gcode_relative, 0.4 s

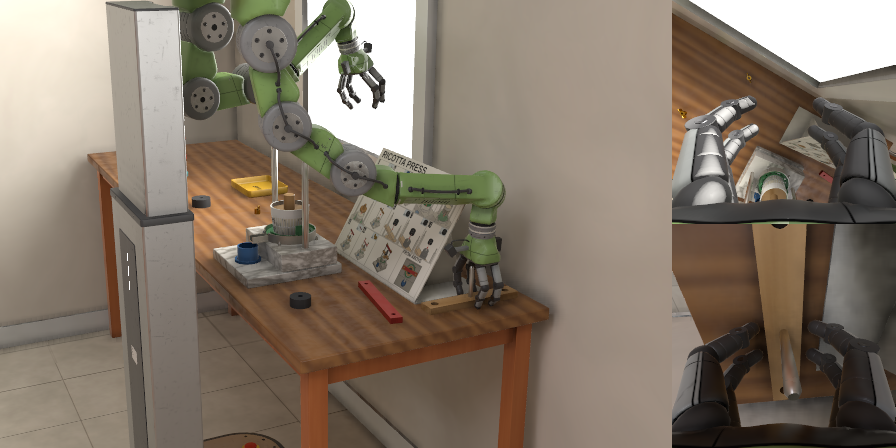R 539 -305 777, 0 7 -100, 1 100 7, 54, tips 18 -35 147, 18 35 147, -18 35 146, -18 -35 146. L 561 277 1130, 34 5 -94, 46 -88 12, 62, tips 18 39 147, 18 -38 147, -18 -39 146, -18 38 146. Base. Camera -589 -1870 1540, 42 86 -30, 90 -44 0

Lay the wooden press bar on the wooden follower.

T1 G91 G1 X-0.2 Y0.3 Z-0.4 A0.4 B0.1 C0.0 S42.4
T1 M100 (thumb) 0.0 6.0 0.0
T1 M100 (index) 0.0 -6.5 0.0
T1 M100 (middle) 0.0 -5.2 0.0
T1 M100 (ring) 0.0 5.5 -0.3
T2 G91 G1 X0.0 Y0.0 Z0.0 A0.0 B0.0 C0.0 S62.2
